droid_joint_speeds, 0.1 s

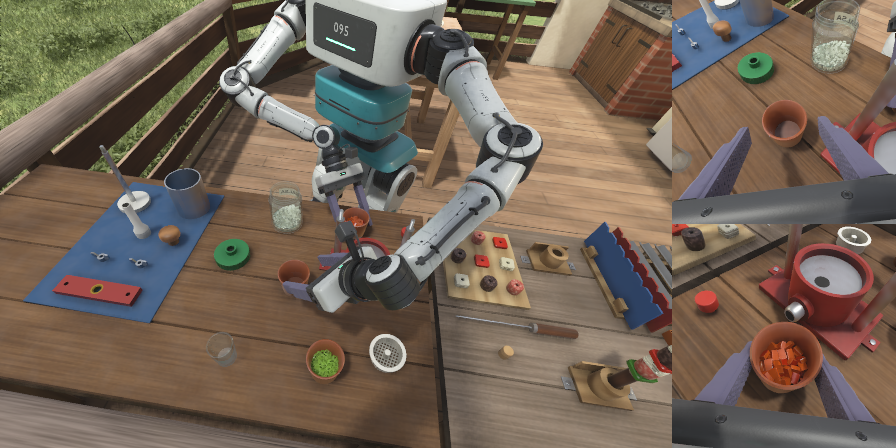R joints 61 1 -106 102 -155 46 48, 291 236 30, 18 68 -71, 97 -26 0, 70. L joints 78 55 -95 60 138 -75 82, 529 297 114, 0 -71 -71, -100 0 0, 87. Torso joints 380. Base. Camera 764 568 670, -51 -44 -74, -70 71 6

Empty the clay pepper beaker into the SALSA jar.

[0.04, 0.03, 0.11, 0.15, 0.07, 0.15, 0.06, 0.57, 0.00, 0.01, 0.00, 0.02, 0.00, 0.01, 0.01, 0.32, 0.000, 0.000, 0.000, 0.00]
